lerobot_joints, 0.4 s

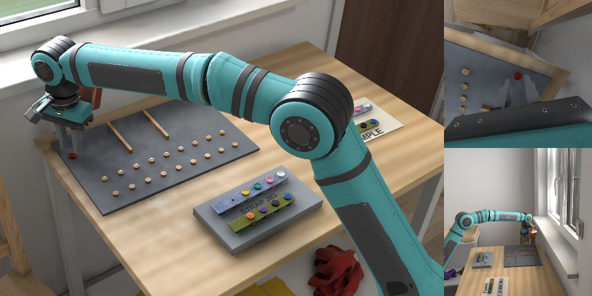R joints -9 32 69 0 78 85, 955 147 46, 0 0 -100, 97 25 0, 25. Base. Camera 91 809 923, 43 -64 -64, -81 -59 4
{"j1.pos": -9.4, "j2.pos": 32.2, "j3.pos": 69.2, "j4.pos": -0.1, "j5.pos": 78.2, "j6.pos": 85.0, "grip.pos": 23, "forward.pos": 0.0, "left.pos": 0.0, "turn_left.pos": 0.0}

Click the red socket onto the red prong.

{"j1.pos": -9.3, "j2.pos": 32.3, "j3.pos": 70.0, "j4.pos": -0.1, "j5.pos": 77.1, "j6.pos": 84.9, "grip.pos": 23, "forward.pos": -0.2, "left.pos": 0.0, "turn_left.pos": 0.0}
